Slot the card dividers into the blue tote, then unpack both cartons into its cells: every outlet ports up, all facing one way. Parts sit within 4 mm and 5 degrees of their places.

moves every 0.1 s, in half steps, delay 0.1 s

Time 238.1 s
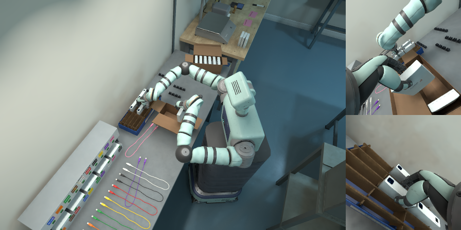C555 R457814491499600497413501549021t511522605i520555606m505556605e533757531 L524778459512597520590498457018t513477604i520446605m505446605e527753371

R502494499t501495500i500507500m500506500 L446474454533490486500
R502482501i500508499 L446480454533490484500
R504472499i500505499m500503500e497482495 L446486454533490484500
R506464493495500503500 L447492452533490486500
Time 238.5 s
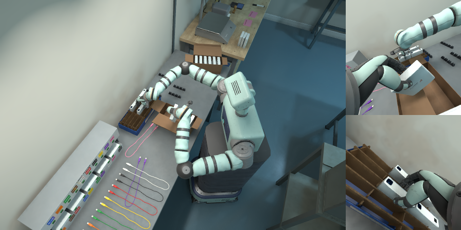C555 R457813491499600497413501549030t512518605i520560606m505561605e533756531 L513774451520589542593497463018t513477604i520446605m505446605e529766356

R508460488488500505500 L445498452533490486500
R510464480480500505500 L446502454533492484500e527568468
R511472474473498507500 L446500454533490484500e528566474
R513476468468498510500 L448502457533490484500
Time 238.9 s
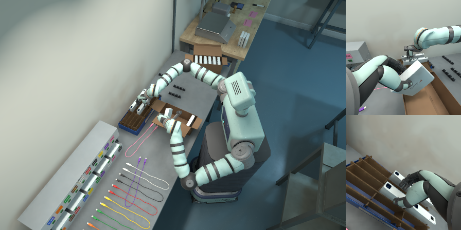C555 R458805487496599486413503549032t512517605i520562605m505562605e535752533 L500773440526570566595495469018t513477604i520446605m505446605e534779346

R515476467466498509500 L448502457533490484500
R515474467464496509500 L448504457533490486500
R515472467464496509500 L448508455533490486500
R515474467464498509500 L448510457535490485500
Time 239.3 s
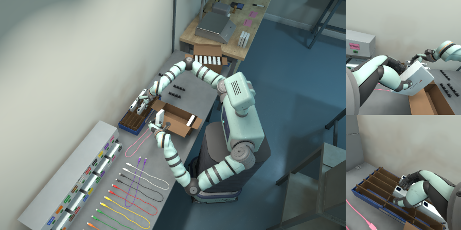C555 R461800480490592461411509545033t512517605i520562605m505562605e539753539 L487773431527548583596491474018t513477604i520446605m505446605e540790342

R516476465464498511500 L448512457535490485500
R515476467466498511500 L448514457533490484500
R516476465466498509500 L450516457531490486500
R514476464464498509500 L454514462530490488500
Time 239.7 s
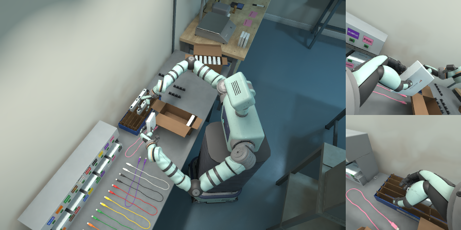C555 R464795471484577439410514541033t512517605i520562605m505562605e543755543 L475776422525522594596486478018t513477604i520446605m505446605e544799343

R514478464464496511500 L460510466528492489500
R516478465466496511500 L470508475519494491500
R516478465466498509500 L483504485512496493500
R514478464464498509500 L493500494
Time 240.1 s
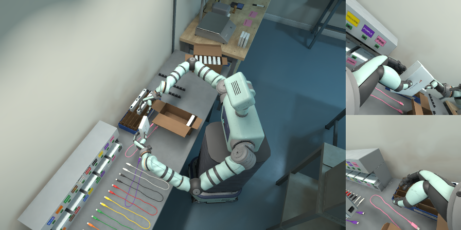C555 R466790464481560422408517536033t512517605i520562605m505562605e546760546 L467778415521504598596482480018t513477604i520446605m505446605e545803346

R515478463464498511500 L501498498
R515478463466496511500 L502496499500498500500
R515478463466496511500
R515478463464498511500
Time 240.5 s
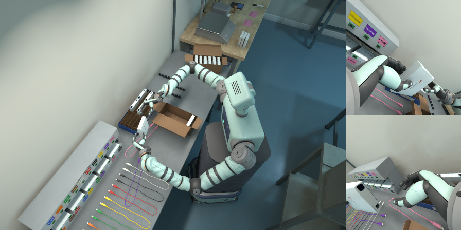C555 R469785456479536409406519529033t512517605i520562605m505562605e547768546 L466778415520501598596481480018t513477604i520446605m505446605e545803347

R515478463464498509500
R513480466468498510500e500564477
R512482472473498509500e501560475 Li498509497m500506498
R510486478480498505500e502550478
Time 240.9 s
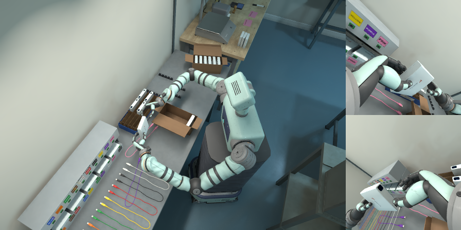C555 R472780447479508402404519522033t512517605i520562605m505562605e547782543 L466778415520501598596481481018t513477604i520446605m505446605e546803347

R506492485487500503500e500534484
R504494493493500502500
hold
hold
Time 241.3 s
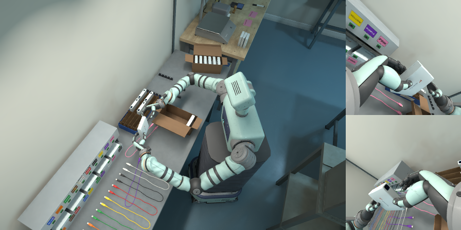C555 R472778445480499402404519520033t512517605i520562605m505562605e548789540 L466778415520501598596481481018t513477604i519446605m506446605e546803347

hold
hold
hold
L504496501
L504494501
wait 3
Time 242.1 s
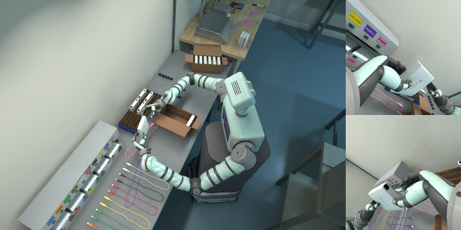C555 R472778445480499402404518520033t512517605i520562605m505562605e548789540 L466778415520501598596481481018t513477604i519446605m506446605e546803347

R501502490495502503500
R500508479491502504500
R498508468491502504500
R496504463491502502500t500505500i500497500m500497500e495554449
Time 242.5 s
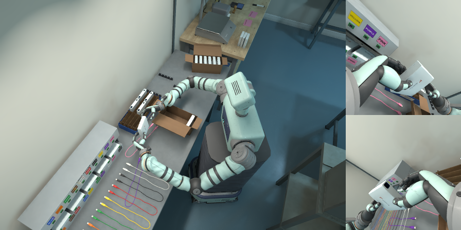C555 R472780442479495402404518520033t512517605i520562605m505562605e548794537 L466778415520501598596481481018t513477604i519446605m506446605e546803347

R495502465t500507500i500495500m500495500
R497498472t500507500
R500496484t500506500i500495500m500495500
Rt500505500i500495500m500495500
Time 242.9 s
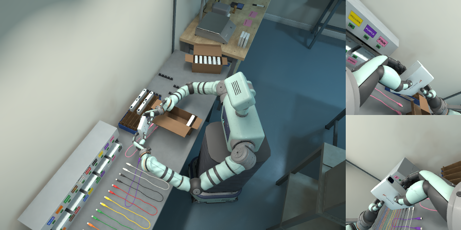C555 R471780435479492403404518520022t512523605i520557605m505557605e547802528 L466778415520501598596481481018t513477604i519446605m506446605e546803347

Rt500501500i500495500m500498500
Rt501505499i499499500
Rt501511497i499497499m500497499
R502496499t502517494i499495498m500494497
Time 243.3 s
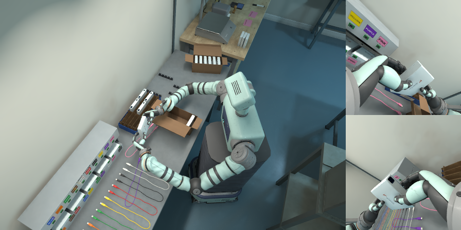C555 R471780435478492403404518520020t512523605i520555606m505556606e546802528 L466778415520501598596481481018t512477604i519446605m506446605e546803347

Ri499493498m500493497 Lt502490498i500507498m499504499
Rt501516495i499492498m500492497 Lt501496499i500502499m500501499
Lt500501500i500499500m500499500
Li499498500
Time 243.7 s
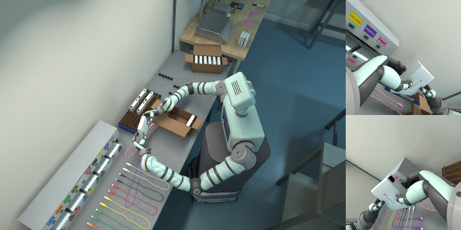C555 R471780435478492403404518520018t513525604i520556605m506556605e546802528 L466778415520501598596481481019t513478604i520446605m506446605e546803347

Lt500501500i499498500m500498500
Lt500502500i500497500m500497500
Lt500504500i500496500m500496500
Li500497500
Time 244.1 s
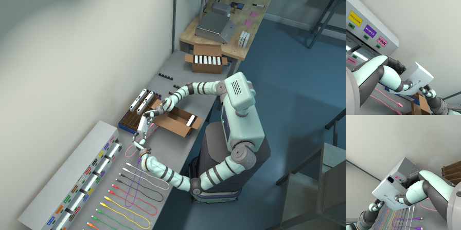C555 R471780435478492403404518520018t512525604i520555605m506556605e546802528 L466778415520501598596481481024t512479604i519443605m506443605e546803347

Lt500502500i500497500
Lm500499500
R503496503 L502498499i501499500m500499500
R505498514 L499498487
R507498527502500501500 L498496477t501499500
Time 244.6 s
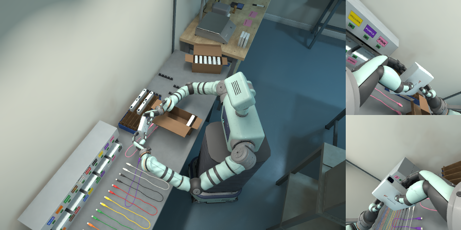C555 R471780435478492403404518520018t512525604i520555605m506556605e546802528 L466778415520501598596481481029t512482604i519440605m506440605e546803347

R505492541509500498500 L501494473498502501500i500501500
R502486552520500495500 L508492477495502505500t500499500
R498482560529498491500 L522490496488504507500
R496478565534498489500 L537486515481506509500e501494488
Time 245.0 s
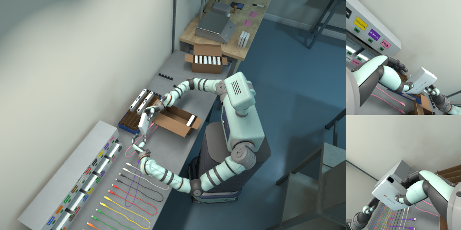C555 R471780443478500402404518521018t512525604i520555605m506556605e548794537 L466778410521503598596482480029t513481604i520440605m506440605e546802344

R495478569536500489500 L552482531474506511500e500492485
R493478569536500489500 L560482537469508514500
R493480569536500489500t503516495m499491497 L564480540469510516500
R494482567536500489500 L563480542469510516500
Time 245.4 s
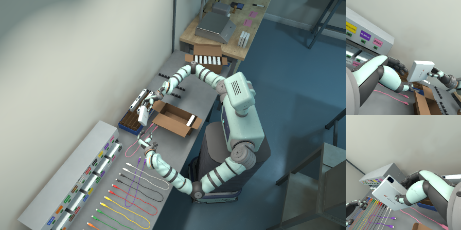C555 R469777458480527406405519526018t512525604i520555605m506556605e549767549 L476776415524523594597486479028t512481604i520441605m506440605e546800340

R494486567536500489500 L563482542469508514500
R495490565536498489500 L563484542469508514500
R495492565537498487500 L563488542469510516500
R495492563537500487500 L563490542469510516500
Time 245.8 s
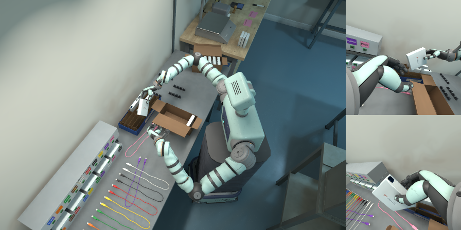C555 R467775474483553417407519531018t513525604i520555606m505555605e554752552 L490773425525547584597492475028t512481604i520441605m506440605e544792337

R493492562536500489500 L565490543469510514500e475458514
R493494562536500489500 L564492540469510514500e471456521
R493498562536500489500e492480492 L565492543467510514500e468448524
R493502562536500489500 L564494545467508514500
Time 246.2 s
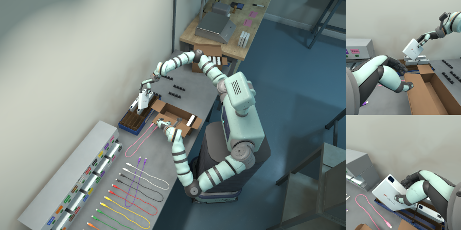C555 R465775489489574434408518535018t513525604i520555606m505555605e554747551 L503773434524569568595497470028t512481604i520441605m506440605e538783339

R493506564536500489500 L565500543469508516500
R493514562536500489500 L565508543469510516500
R494518560536500489500 L565522543469510514500
R494520560536500489500t501516495m500492497 L565538543469508514500
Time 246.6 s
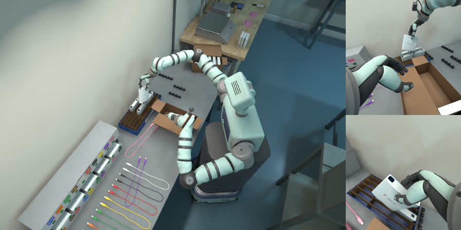C555 R463778504496590456409515539018t513525604i520555606m505555605e553744549 L516774444518586548594500465028t512481604i520441605m506440605e532769347

R493518556534500491500 L563554542469508514500e481478569
R495516548529498493500 L562566540469508514500e485490577
R497512534522500496500 L562572540471508515500
R500504521513500497500 L560572539472508513500
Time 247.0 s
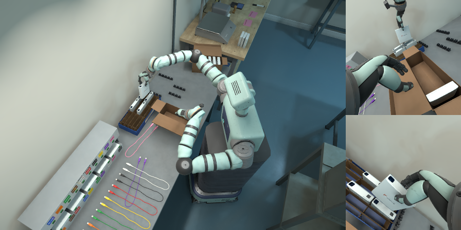C555 R462783518503598479410512542018t513525604i520555606m506555605e550744548 L530787453511596525591501459028t512481604i520441605m506440605e527763362

R502500509507500498500 L557566534474508511500
L548556530478506511500
L533538522485504508500
L522522512491504504500
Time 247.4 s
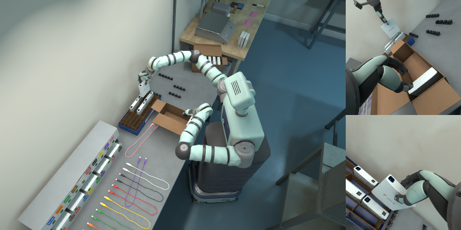C555 R461785521505599486410511543018t513525604i520555606m506555605e549744547 L541802460502600505589501454028t512481604i520441605m506440605e527760380

L513510504496502501500
L506502500
hold
hold
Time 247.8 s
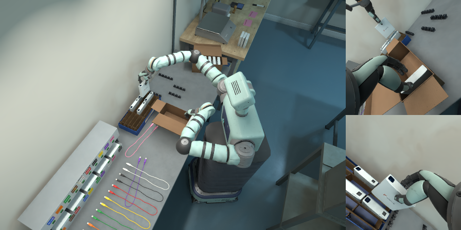C555 R461785521505599486410510543018t513525604i520555606m506555605e549744547 L543806462500600500588500453028t512481604i520441605m506440605e527760386

Rt500515495
hold
hold
hold
R503494497
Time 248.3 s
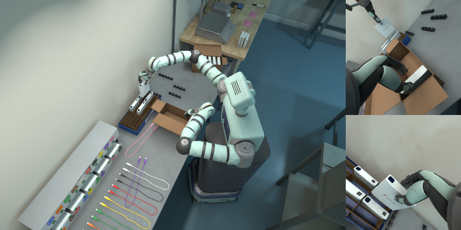C555 R461785521505599486410510543018t512525604i520555605m506555605e549744547 L543806462500600500588500453028t512481604i520441605m506440605e527760386

R504494495 L503498497
hold
hold
hold
R504502501499502504500 L502504499e501516498
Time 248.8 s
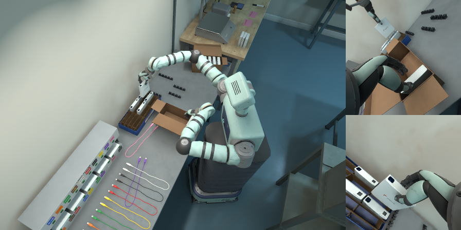C555 R461784521505599486410510543018t512525604i520555605m506555605e549744547 L543806462500600500588500453028t512481604i520441605m506440605e527760385

R504510501498502506500 L502514499499500502500
R504518499 L502522499
R505524497 L502522499
R505528495 L501520498
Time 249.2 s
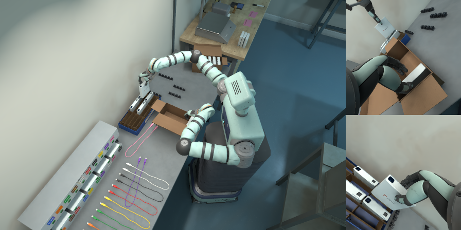C555 R462787521502599485410509543018t512525604i520555605m506555605e550745548 L543809462499600500588501453028t512481604i520441605m506440605e528763386

R504528493 L501516498499500498500t500498500i500503500m500502500
R504526493 L501514498497500495500t500496500i500505500m500504500
R504520495 L500510500
R499514502 Lt500496500i500505500m500504500
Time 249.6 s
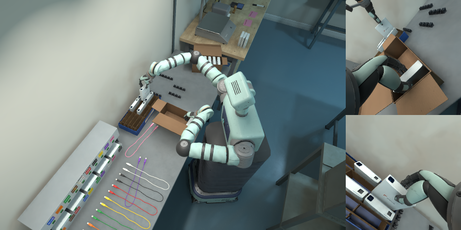C555 R462794520502599485410509544018t512525604i520555605m506555605e550748549 L543813462501600499588498453024t512479604i520443605m506441605e528766385

R498512508501500502500 L502500499500500500500t500502500i501500500m500504500
R503510505503502505500 Lm500504500
R509508496504502507500 Lt500499500i500502500m500500501
R510508486511500507500t502515496m499492497 Lt501492498i499505499m499501499
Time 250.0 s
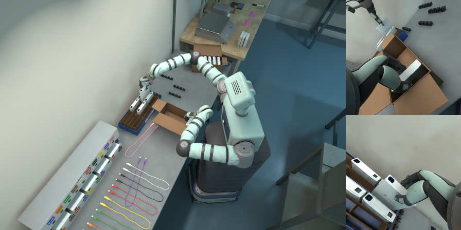C555 R461798521501599486411507544018t512525604i520555605m506555605e551749549 L543814462502600498588497453021t512479604i521445605m506445605e528767385

R507508481517500505500 Lt502486497i499507498m499503498
R504504485512500501500 Lt502484495i499508497m499506497
Lt502485496
hold
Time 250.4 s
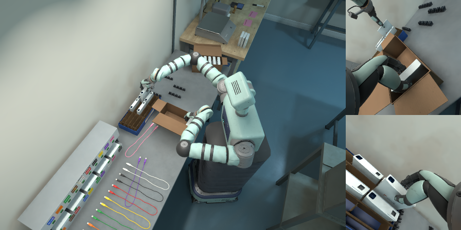C555 R463801519497600495410500545018t512525605i520555605m505555605e550750549 L543814462502600498588497453018t513476604i520446605m505445605e528767385

Lt501486496i498508498
hold
hold
R504506495502500499500 L503482497
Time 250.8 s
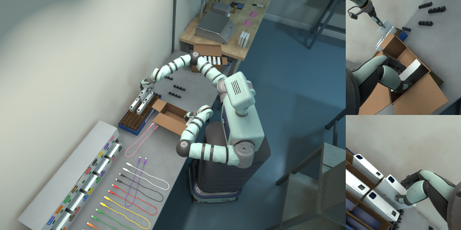C555 R463801519497600495410500544018t512525605i520555605m505555605e550750549 L543814462502600498588497453018t512476604i520446605m505445605e528767385

R504518493504500499500 L502464499
R504526493506500500500 L502442499
R504530495506500500500 L502420499e498450499
R504524495 L502408499
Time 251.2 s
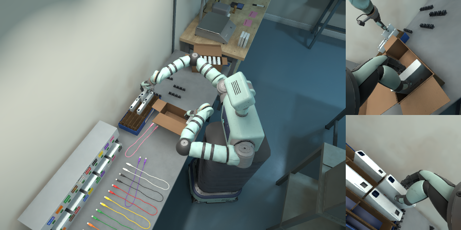C555 R463805518498600497410499544018t512525605i520555605m505555605e549752548 L543808462502600499588498453018t512476604i520446605m505445605e528761386

R503516497502500501500t501512497i499494498m500494498 L501404496
R503506497t500504499i500498499m500498499 L494412492503500497500
R502502499t500499500i500501500m500501500 L485426487510498494500e498476468
Rt500498500i500501500m500501500 L469446477517494492500e492514448
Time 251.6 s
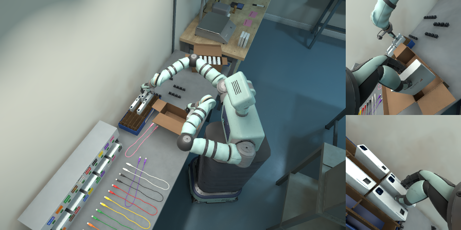C555 R463809518498600499410498544018t513525605i520555605m505555605e548753547 L542788462503600500588497453018t512476604i520446605m505445605e528747384

Rt500497500i500501500m500501500 L455464467524492490500
Rt500497500i500502500m500502500 L444470462528492487500
R503500497t500492500i500505500m500505500 L439470458531492486500
R503488497t500491500i500505499m500507499 L439472458533492484500
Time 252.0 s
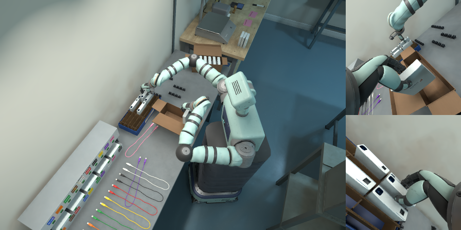C555 R463809518498600499410499544022t513524604i520558606m505558606e548753547 L533779456510598517590498457018t512476604i520446605m505445605e527753370

R503474497t500490501i500503500 L439474456535490485500e513576431
R505464491495498503500t500496500m500502500 L439480456533490486500
R508462479487498503500t501500500m500498500 L439486456533490486500
R507466467480500505500t500502500 L439492456533490486500
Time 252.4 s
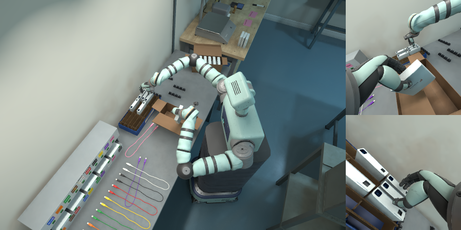C555 R463805517497600498410499544036t512515605i520562605m505564605e549752548 L519774448520589542593497462018t512476604i520446605m505445605e529768354

R508472457473500507500 L441496457533490484500
R510478449467498507500t500501500e509494507 L439500458533490484500e530572473
R511478445464498509500 L439502458533490486500
R511478445464498509500 L439502458533490486500
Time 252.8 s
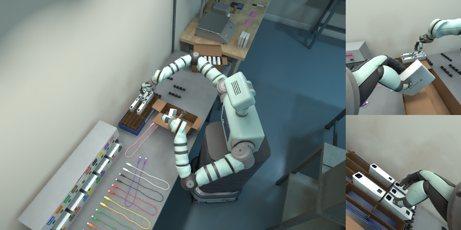C555 R464799508493597478410503543033t513517605i520562606m505562605e551750549 L506772439525573564595495468018t512476604i520446605m505445605e535783345

R511478445464498509500 L441502457535490485500
R512478443464498509500 L441506457535490485500
R510480442464498509500 L441508459533490486500
R510480442464498509500 L440510461533490486500e519542515
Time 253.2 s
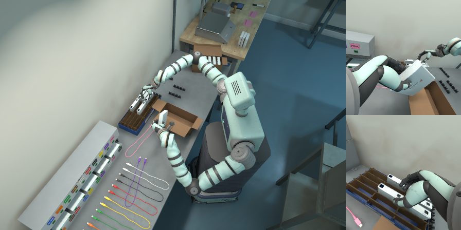C555 R466795495488588453409509540032t513517604i520562606m505562605e553751551 L492773431527550582596492473018t512476604i520446605m505445604e541794343

R511480445464498509500 L442512461533490484500
R511480445464498509500 L442512461533490484500
R512480443464498509500 L442514461533490486500
R510480442464498509500 L447514465531490486500
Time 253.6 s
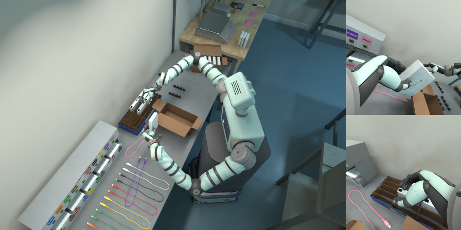C555 R468791482483571432408513536032t513517604i520562606m505562605e554753552 L478775422525525593596487477018t512476604i520446605m505445604e545802345

R510482442464498509500 L454512471527492487500
R510482442464498509500 L467508478519494491500
R510482442464498509500 L481502486514496495500t501487496
R512482443464498509500 L494498492
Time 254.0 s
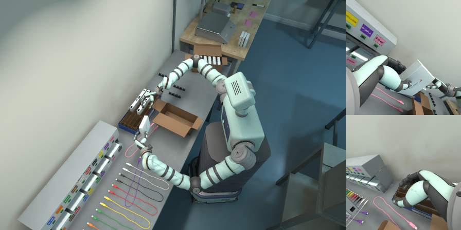C555 R469786469480549415406516531032t513517604i520562606m505562605e553759551 L468778416522504598596482479018t512476604i520446605m505445604e545804349

R512482441464498509500
R510482441464498509500 L502496499500498500500
R508482442464498509500
R509484446466500509500
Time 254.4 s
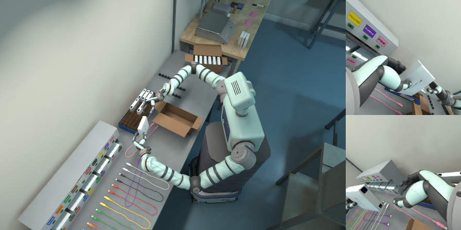C555 R471782456480524405405518525032t513517604i520562606m505562605e550773548 L466778415520501598596482480018t511476604i520446605m505445604e546805350

R508486455473500509500
R507488467480500505500e493550471
R506490479487500503500
R505494489493500502500
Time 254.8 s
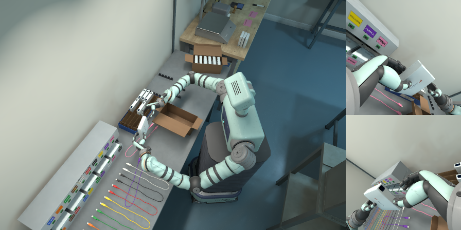C555 R472779447479504402404518521032t513517604i520562606m505562605e548789541 L466778415520501598596482480018t511476604i520446605m505445604e546805350

hold
hold
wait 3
R502498501 L504496501
hold
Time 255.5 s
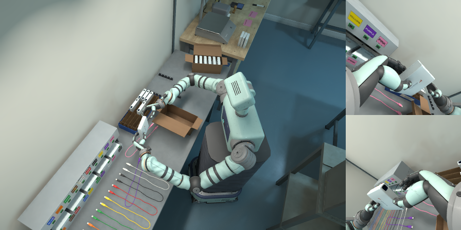C555 R473778445479499402404518520032t513517604i520562606m505562605e548791539 L466778415520501598596482480018t511476604i520446605m505445604e546805350

hold
hold
R502498492498500501500
R502500486495502505500
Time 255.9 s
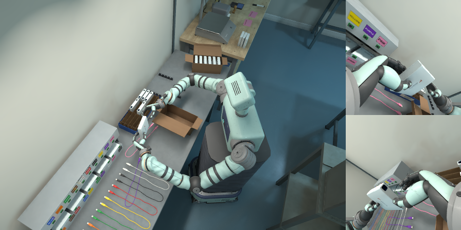C555 R472778445479499402404518520032t513517604i520562606m505562605e548791539 L466778415520501598596482480018t511476604i520446605m505445604e546805350

R501504480492504506500
R501506473492504508500
R498500468494504507500
R498498468497502503500t500503500i500496500m500498500
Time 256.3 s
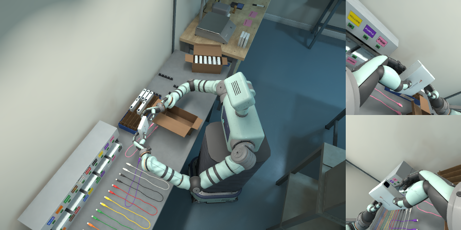C555 R472780440477493403403515521032t513517604i520562606m505562605e549800533 L466778415520501598596482480018t511476604i520446605m505445604e546805350

R497494472t500505500i500494500m500496500
R498496479i500494500m500496500
R501496490t500505500i500494500m500496500
R503496497t500504500i500494500m500496500
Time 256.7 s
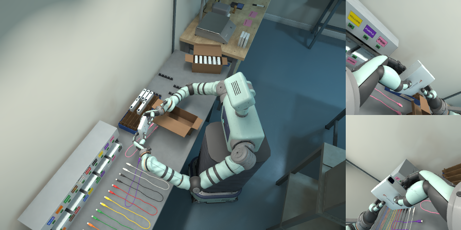C555 R471780435477492403403514522023t513521605i520556606m505558605e547803527 L466778415520501598596482480018t511476604i520446605m505445604e546805350

Rt500504500i500494500m500496500
Rt500499500i499499500m500496501
Ri499500499m500495500
Rt500507498i499494498m500499499
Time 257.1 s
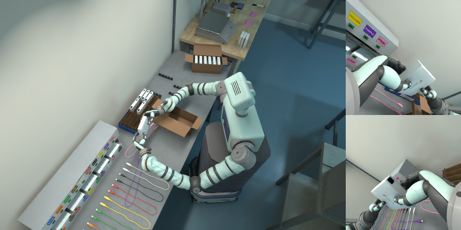C555 R471779435477492403403514522020t513521605i520554606m505554606e546804527 L466778415520501598596482480018t511476604i520446605m505445604e546805350

Rt501514497i499492498m500497498 Lt502490498i499506498m500504499
Rt502519494i499490497m500496497 Lt501497499i500502499m500501499
Rt502517495m500494497 Lt500501500i500499500m500499500
Lt500501500i500498500m500499500
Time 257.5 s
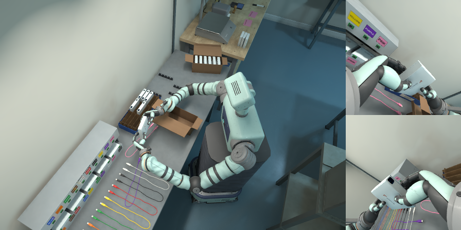C555 R471779435477492403403514522018t513523604i520553606m505554605e546804527 L466778415520501598596482480019t511477604i520446605m505445604e546805350

Ri498490497 Lt500501500i500498500m500498500
Lt500502500i500497500m500498500
Lt500504500i500496500m500496500
Lt500503500i500497500m500498500
